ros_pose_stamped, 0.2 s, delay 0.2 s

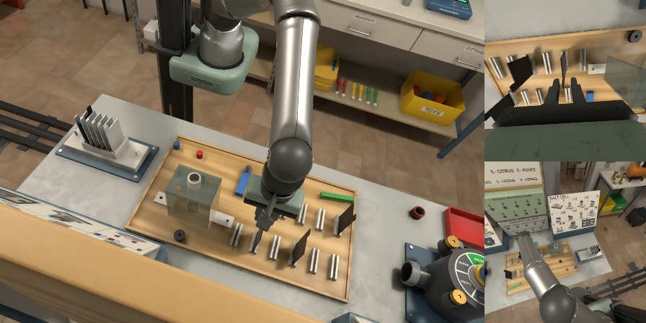R 337 -562 119, 0 0 -100, -100 0 0, 22. Base. Camera 296 -895 757, -7 59 -81, 95 28 13
pose: {position: {x: 0.3370, y: -0.5616, z: 0.1190}, orientation: {x: -0.708, y: 0.707, z: -0.003, w: 0.000}}
gripper: {position: 0.0217}
base: {forward: 0.0000, left: 0.0000, turn_left: 0.000}

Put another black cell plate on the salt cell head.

pose: {position: {x: 0.3371, y: -0.5615, z: 0.1190}, orientation: {x: -0.711, y: 0.703, z: -0.003, w: 0.000}}
gripper: {position: 0.0026}
